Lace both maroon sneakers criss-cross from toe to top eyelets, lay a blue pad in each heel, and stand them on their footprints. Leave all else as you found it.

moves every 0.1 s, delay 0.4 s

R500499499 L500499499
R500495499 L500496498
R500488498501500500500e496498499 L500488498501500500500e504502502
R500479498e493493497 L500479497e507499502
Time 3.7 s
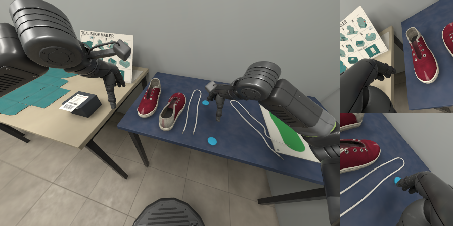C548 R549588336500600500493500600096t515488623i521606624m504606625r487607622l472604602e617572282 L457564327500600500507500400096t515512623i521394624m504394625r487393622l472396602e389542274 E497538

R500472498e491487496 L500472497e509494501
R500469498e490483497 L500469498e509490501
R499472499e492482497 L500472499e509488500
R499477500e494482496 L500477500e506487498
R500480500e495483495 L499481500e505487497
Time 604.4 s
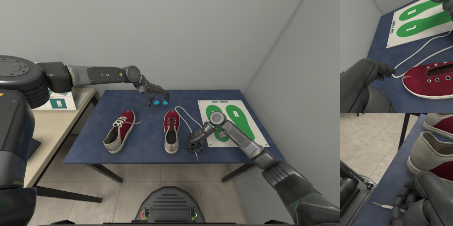C549 R536653310502590456400500495000t518538606i519551608m507544570r490540562l479539556e601612272 L485614364504600492412500452096t515513623i521395624m504394625r487393622l472396602e413540303 E500546

R498470504504504499500t500504498m500500497r500501498l500501499
R496470510508509497500t500503499i501496498m500500499r500502499
R494474515511513496500m500500501r500501500l500501501
R493478517513514497500r500500501
R493480517513514497500m499500502r500500502
R493480517513514496500
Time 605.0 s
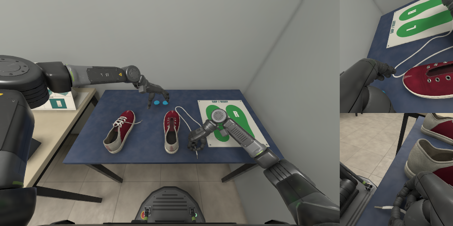C549 R535647311501591458400500497000t518538606i519551608m507544566r490540559l479540553e603610272 L485614364504600492412500452096t515513623i521395624m504394625r487393622l472396602e413540302 E500546

R493480517513515496500
R492481516513515496500
R492481517513515496500
R491481518513514496500
R490481523513514496500
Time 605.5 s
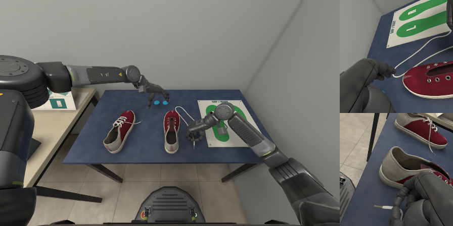C549 R532636320500597478402504521000t518538607i520551608m506544567r490541560l478541554e606608273 L485614364504600492412500452096t515513623i521395624m504394625r487393622l472396602e413540303 E500546

R488483530513513496500
R485487539511511497500
R482495546506507498500
R481501549503503499500
R482504550
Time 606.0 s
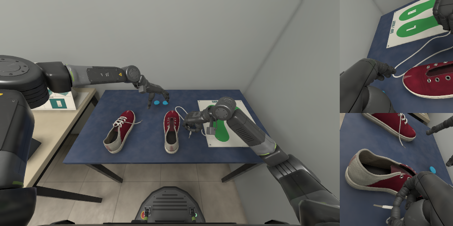C549 R528627330503600499411503546000t518538607i520551608m506544568r490542560l478541554e604607276 L485614364504600492412500452096t515513623i521395624m504394625r487393622l472396602e413540303 E500546

R484504544
R488503534t500504498i501496497m500500499r499500499
R493502520i501495497l500500499
R497501508t500505498m500500498r500501498
Rt500504498i500496497
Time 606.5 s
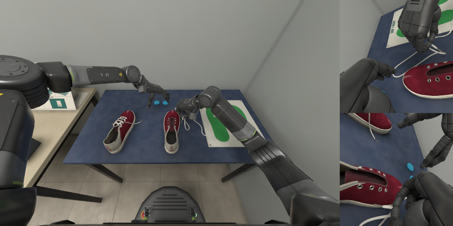C549 R519625353507599509417501556000t518538607i520551609m506544568r490542560l478541554e590604288 L485614364504600492412500452096t515513623i521395624m504394625r487393622l472396602e413540302 E500546

Rt499503498
R501499499m500500501r500499501l501500501
hold
Rm500500502
Rr500500501 L501499498
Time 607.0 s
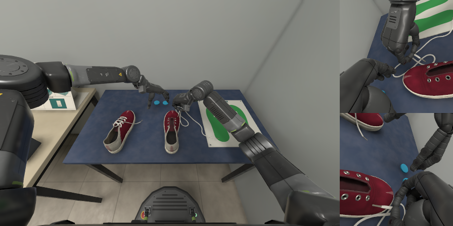C549 R515626363507599509417500556000t519538607i520551609m506544566r490542558l478541553e583602293 L485614364504600492412500452096t515513623i521395624m504394625r487393622l472396602e413540302 E500546

hold
L501499499
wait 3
R499499498500505501500
R499499498499510501500
R498499497499515501500
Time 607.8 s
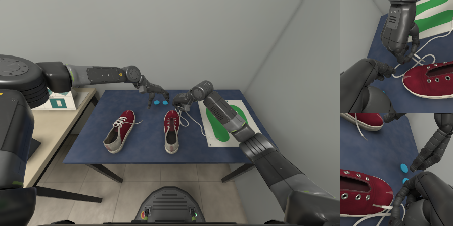C549 R516626363507599510417500556000t518538607i520551608m506544568r490542560l479541554e584602293 L485614364504600492412500452096t515513623i521395624m504394625r487393622l472396602e413540302 E500546

R499498497499516501500
R498498497499514501500
R499499498499510501500
R499499498500506501500
hold
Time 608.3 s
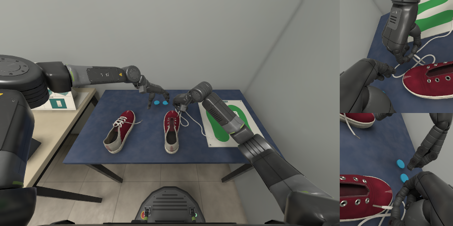C549 R515627363507600507426500567000t518538607i520551608m506544568r490542560l479541554e583603292 L485614364504600492412500452096t515513623i521395624m504394625r487393622l472396602e413540302 E500546

hold
hold
R500501498
R500502496
hold
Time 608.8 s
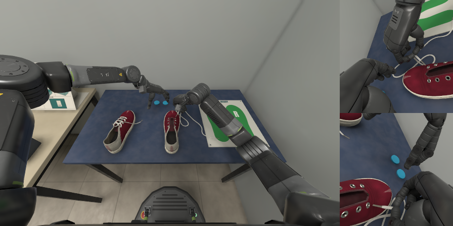C549 R515626362506600506435499576000t518538607i520551608m506544568r490542560l479541554e582605291 L485614364504600492412500452096t515513623i521395624m504394625r487393622l472396602e413540302 E500546

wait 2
R499501498
R497503497
R496504496
R497503496
hold
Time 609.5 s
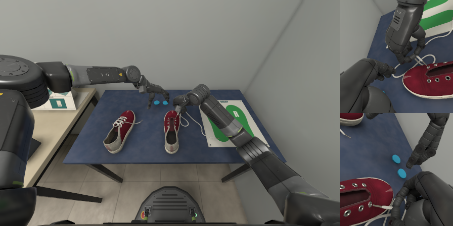C549 R515627361506600506435499576000t518538607i520551608m506544568r490542560l479541554e582606291 L485614364504600492412500452096t515513623i521395624m504394625r487393622l472396602e413540302 E500546

hold
hold
Le498506500
Le496514501
Le491523499
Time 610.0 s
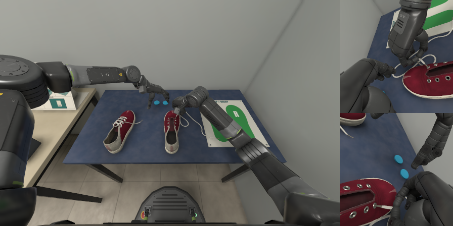C549 R513629360506600506435500576000t518538607i520551608m506544568r490542560l479541554e581607290 L485614364504600492412500452096t515513623i521395624m504394625r487393622l472396602e413540302 E500546

L500499498e491527499
Le492527498
Le494528498
Le497530499
Le498531498
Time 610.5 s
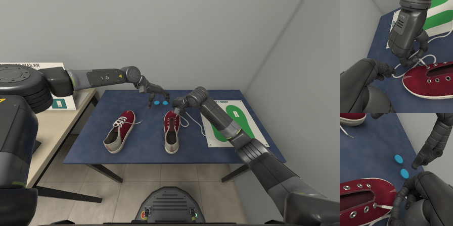C549 R513629360506600506435500576000t518538607i520551608m506544568r490542560l479541554e581607290 L485614364504600492412500452096t515513623i521395624m504394625r487393622l472396602e411544302 E500546

Le501531498
Le503531498
L501499499e505531498
Le507531498
Le509531497
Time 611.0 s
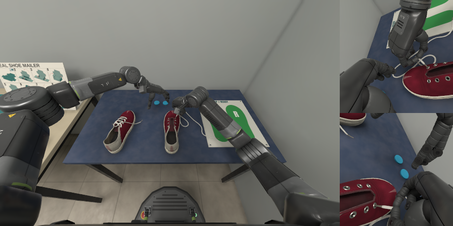C549 R513629360506600506435500576000t518538607i520551608m506544568r490542560l479541554e581607290 L485614364504600492412500452096t515513623i521395624m504394625r487393622l472396602e408559301 E500546

Le511530496
Le514530496
Le516529496
Le518528496
Le521527496
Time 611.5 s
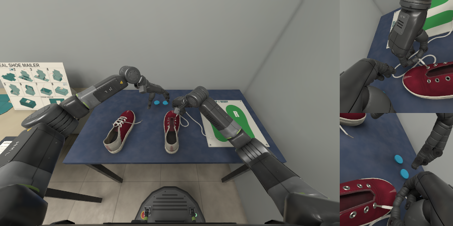C549 R513629360506600506435499576000t518538607i520551608m506544568r490542560l479541554e581607290 L485614364504600492412500452096t515513623i521395624m504394625r487393622l472396602e410574299 E500546

Le524526496
Le526524496
Le527523496
R500499499500499500500 L500499498501500501500e527521496
R499499500499495501500 L501500491503503502500e515518493
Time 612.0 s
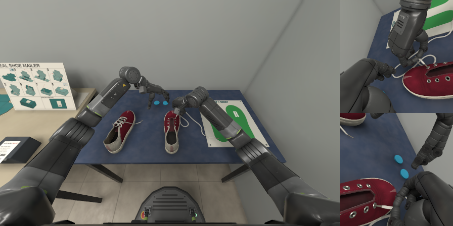C549 R513629360506600506435500576000t518538607i520551608m506544568r490542560l479541554e581607290 L485614364505600492412500452096t515513623i521395624m504394625r487393622l472396602e418589297 E500546

R499500501497492502500 L502501482506506502500e501515489
R500502501493493506500 L502503472510509503500
R501503501491496508500 L503505465512511503500
R501503501491499508500 L504506461513512503500
R501502501493500506500 L504506461513512503500
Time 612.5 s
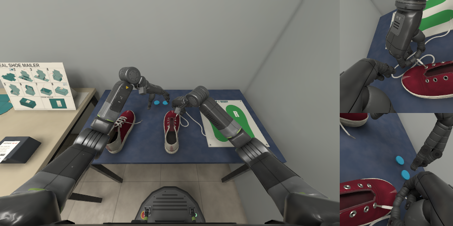C549 R513629360505600505432500573000t518538607i520551608m506544568r490542560l479541554e581606290 L485614362503600495411500454096t515513623i521395624m504394625r487393622l472396602e430600295 E500546

R501501500496500504500 L503506460513513503500
L503506459513513503500
R500499499 L503506461512513503500
L503507461512513504500
L503512464513513504500
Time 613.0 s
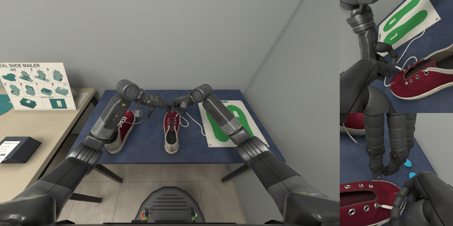C549 R513631361494599492428502570000t518538607i520551608m506544568r490542560l479541554e581606292 L487618345499599516404503472096t515513623i521395624m504394625r487393622l472396602e423609285 E500546

L503517470512511503500
L502524487507507502500
L501528503
L500527511e496501494
L500523511e495499497
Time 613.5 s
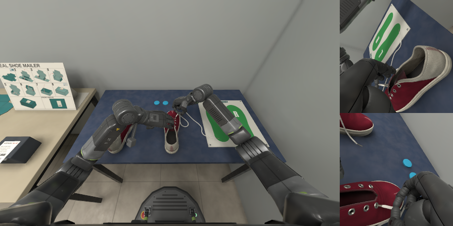C549 R513631361493599491428501570000t518538607i520551608m506544568r490542560l479541554e581606292 L489622328498592538400500494096t515513623i521395624m504394625r487393622l472396602e415616272 E500546

L500519509
R500499498499500500500 L500517507
R499501497498501501500 L500510504
R498503497496502503500
R499505497492505505500
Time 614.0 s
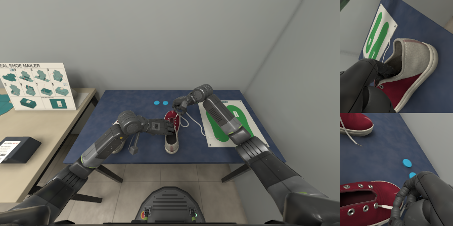C549 R513631361493599491428501570000t518538607i520551608m506544568r490542560l479541554e581606292 L489635330499591542400499499096t515513623i521395624m504393625r487393622l472396602e412618266 E500546

R501504498489509506500
R502504498487512506500
R502504497487513505500
R501504497489511503500 Lm500501500
R500503497492508502500
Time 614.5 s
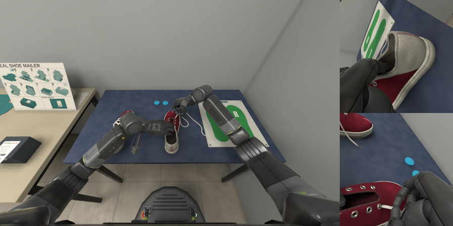C549 R513633360488598483431504573000t518538607i520551608m506544568r490542560l479541554e580606292 L489639331499591542400499499096t515513623i521395624m504393625r487393622l472396602e412619265 E500546

R498501496498503500500
R497500495505498497500
R495499495509494493500
R494500494510492489500
R494499495509493489500
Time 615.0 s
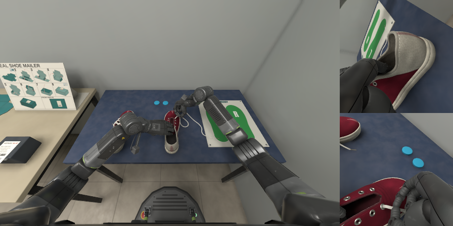C549 R513635358478592469445515582000t518538607i520551608m506544568r490542560l479541554e578607291 L489638331499591542400499499096t515513623i521395624m504394625r487393622l472396602e412619265 E500546

R496499496507495491500
R498499497504497495500
R499499498
hold
hold
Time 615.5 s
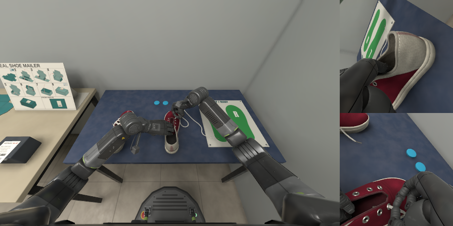C549 R511636357494598481439511578000t518538607i520551608m506544568r490542560l479541554e578607291 L489639331499591542400499498096t515513623i521395624m504394625r487393622l472396602e412619265 E500546

Rt500502499i500498498m500500501r500500501l501499501
Rt499499499i499503499m500500502r500500502l500500502 Lm499500501
Rt500495500i499509500r500499505l500500503
Rt500494500i499510500m500500502l500500503
Rm500500502r500499503
Rm500500502r500500502
Rm500500502l500499501 Lm500500499
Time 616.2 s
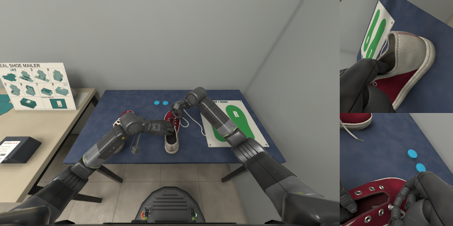C549 R510636357497598483438511577000t518538606i519552607m506544569r490541562l479540556e578607291 L489639331499591542400499499096t515513623i521395624m504394626r487393622l472396602e412619265 E500546

Rm500500502
R502494501m500500502
R504485503m500500502l500500501 Lm501500500
R510477506501497500500
R519473507503491501500m500500501
R528473508504485502500
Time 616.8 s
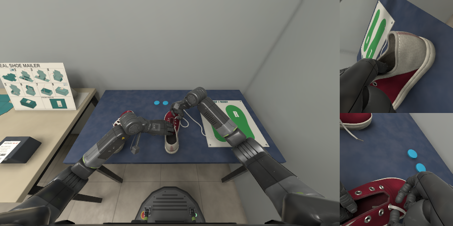C549 R510636357497598483438511577005t518532606i518561608m506544572r490540566l479539559e578607291 L489639331499591542400499499096t515513623i521395624m503394625r487393622l472396602e412619265 E500546

R533473508504482503500 Lm500501500
R534474508504482503500
R532476508504482503500
R527480507504484502500
R521484505503488501500
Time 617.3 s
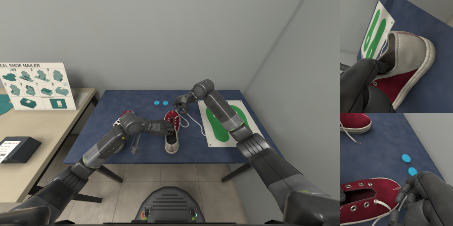C549 R517626360497599486429508570005t518532606i518561608m506543574r490541566l479539560e582602294 L489639331499591542400500498096t515513623i521395624m504393625r487393622l472396602e412619265 E500546

R513490502502493501500 Lm500500501
hold
R501498499
hold
hold
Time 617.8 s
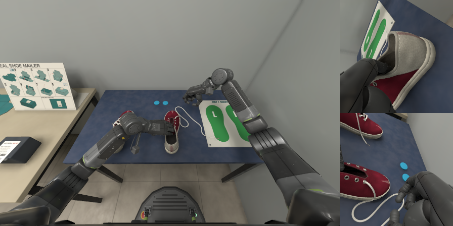C549 R532615364496600492412501548005t518532606i518561608m506543574r490541566l479539560e589595296 L489639331499591542400499498096t515513623i521395624m504394625r487393622l472396602e412619265 E500546

L500495497
L500490495m500500499
L500486494
L500486493
L500484493
L500481493
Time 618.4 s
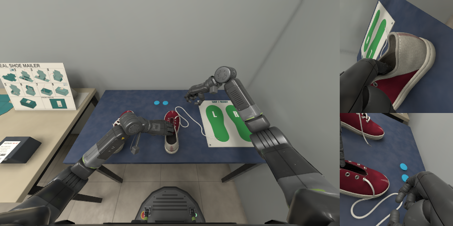C549 R533614365496600492411500546005t518532606i518561608m506543574r490541566l479539560e590594296 L489638331499591542400499499096t515513623i521395624m504394626r487393622l472396602e412619265 E500546

L499470494499499499500
L499462497498498499500
L499467510493494498500
L498480526489490497500
L497489536487487497500
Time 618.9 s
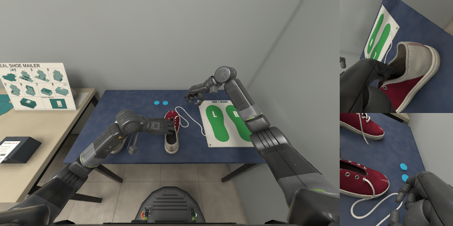C549 R533614365496600492411500546005t518532606i518561608m506543574r490541566l479539560e590594296 L489630328499591542400499498096t515513623i521395624m504394625r487393622l472396602e411618266 E500546

L497492538486487497500
L497493537486487497500
L496493537487487496500
L496493537487487496500
L496493537487487497500
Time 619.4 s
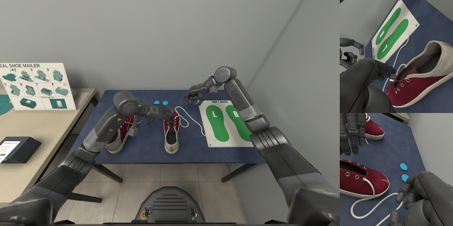C549 R533615365496600492411500546005t518532606i518561608m506543574r490541566l479539560e590594296 L488618337498596527401502484096t515513623i521395624m504394625r487393622l472396602e416613277 E500546

L496494535488488497500
L496495531490489497500
L497496523492492498500
L498496514495494499500
L499497506
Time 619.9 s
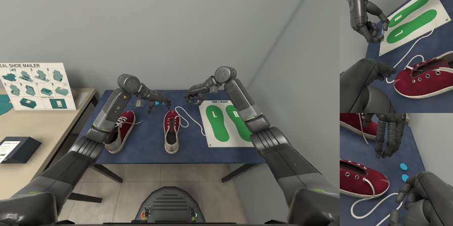C549 R533614364496600492411500546005t518532606i518561608m506543574r490541566l479539560e590595296 L486616355501600503408502462096t515513623i521395624m504394625r487393622l472396602e425605289 E500546

hold
hold
hold
hold
L500499499
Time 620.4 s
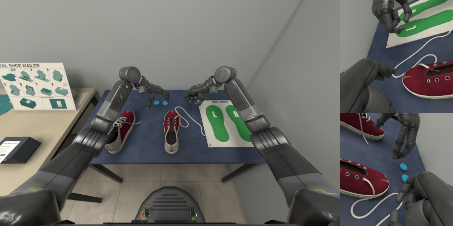C549 R533614364496600492411500546005t518532606i518561608m506543574r490541566l479539560e590595296 L485614364504600493412500452096t515513623i521395624m504394625r487393622l472396602e429599295 E500546

Li499500500m500507501r500502500
Li497500500m500533495r500521501l501508504
Li496500499m501556473r501553486l503536506
Li496500499m502551456r503563457l507560486
Lm502528460r503542447l506554460
Li498499500m501508478r502514459l505528455
Lm501503492r500501486l501505473
Lm500501494r500500498l500500491
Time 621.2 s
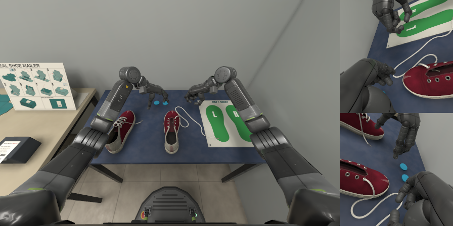C549 R533614364496600492411500546005t518532606i518561608m506543574r490541566l479539560e590595296 L485614364504600493412500452086t515513623i518395624m504428618r487418622l473408608e429599295 E500546

Lm500500496r500500498
Lr500500498l501500498e490492503
Lr500500498e479484505
Ll500500498e474478506
Le476476505
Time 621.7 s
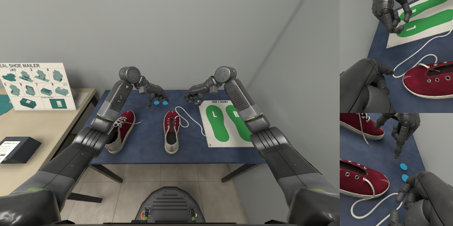C549 R533614364496600492411500546005t518532606i518561608m506543574r490541566l479539560e590595296 L485614364504600493412500452072t515513623i515394624m506457577r490460569l479462564e429599295 E500546

Le478474505
Ll500499499e480473505
Le482473505
Ll500499499e485472505
Le487471505
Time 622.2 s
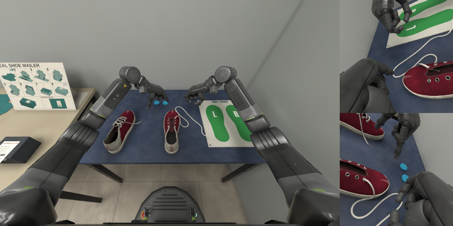C549 R533614364496600492411500546005t518532606i518561608m506543574r490541566l479539560e590594296 L485614364503600493412500452072t515513623i515394624m506456574r490460567l479462561e420591297 E500546

Le489470504
Le492470504
Le494471504
Le496471504
Le499472504
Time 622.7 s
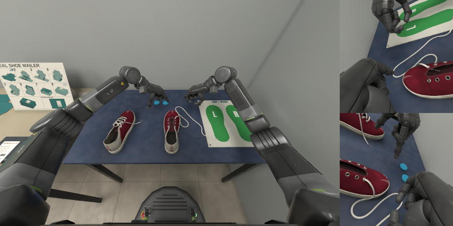C549 R533614364496600492411500546005t518532606i518561608m506543574r490541566l479539560e590594296 L485614364504600493412500452072t515513623i515394624m506456574r490460567l478461560e411577299 E500546

Le500470503
Le502471503
Le504472503
L501498498498498499500e504479502
L501499495496496499500e503487501
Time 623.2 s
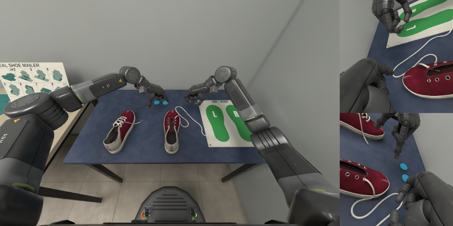C549 R533614364496600492411500546005t518532606i518561608m506543574r490541566l479539560e590594296 L485614363504600493412500452072t515513623i515394624m506456574r490460567l478461560e408562301 E500546

L502499491493493499500e502494501
L503498488490489499500
L504499486487487498500
L505499485486486498500e506480501
L505500484486486498500e515460502
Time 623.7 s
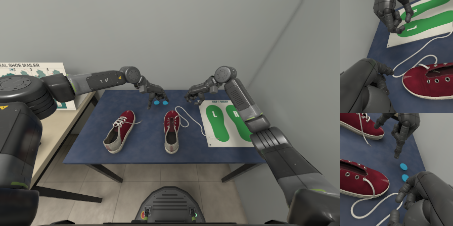C549 R533614364496600492411500546005t518532606i518561608m506543574r490541566l479539560e590594296 L485614363505599490414499449072t515513623i515394624m506456574r490460567l478461560e409550301 E500546

Re499500500 L504498485487486499500e520454501
R500499499 L503499485487485499500e522459500
L504499485486485498500e521469500
L503500485486485498500e519475499
L503500485486486498500e519479499
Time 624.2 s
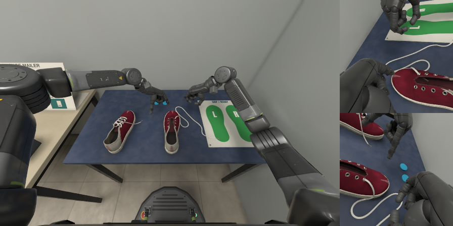C549 R533614364496600492411500546005t518532606i518561608m506543574r490541566l479539560e590595296 L488614356512595472426490434072t515513623i515394624m506456574r490460567l478461560e411542302 E500546

L503500484486486498500e517481498
L504499485487486497500e513487499
L503500489490490497500e505496500
Le500502501
hold
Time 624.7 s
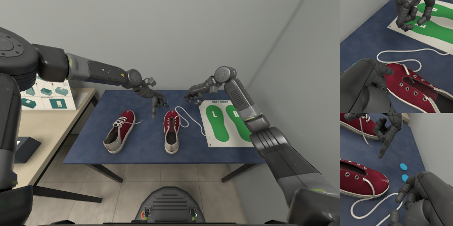C549 R533614364496600492411500546005t518532606i518561608m506543574r490541566l479539560e590595296 L490614348525586455444474421072t515513623i515394624m506456574r490460567l478461560e421525301 E500546

hold
hold
L500499498
L502499498500500499500
L506497498500500497500e500503501
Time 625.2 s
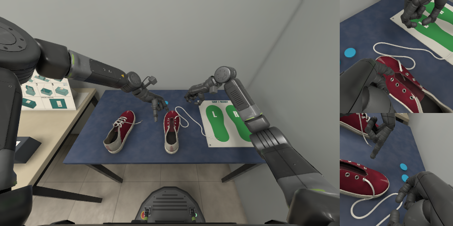C549 R533614364496600492411500546005t518532606i518561608m506543574r490541566l479539560e590595296 L492614344535578447454465418072t515513623i515394624m506456574r490460567l478461560e424522301 E500546

L513496498501500493500e500505502
L519494498502499490500e498508503
L525492499503498488500e495511503
L529489499504498485500e494513503
L531487500504496483500e494516504
